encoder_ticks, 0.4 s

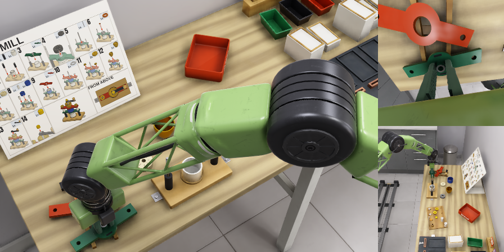R joints -20 60 70 0 49 43, 1002 341 19, 0 0 -100, -39 -92 0, 21. Torso joints 664. Base. Camera 576 704 1099, 30 -53 -79, -87 -50 1
1821,2734,2850,2047,2607,2536,21,664,0,0,2048

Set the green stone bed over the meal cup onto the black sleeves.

1822,2733,2850,2047,2608,2536,10,664,0,0,2048
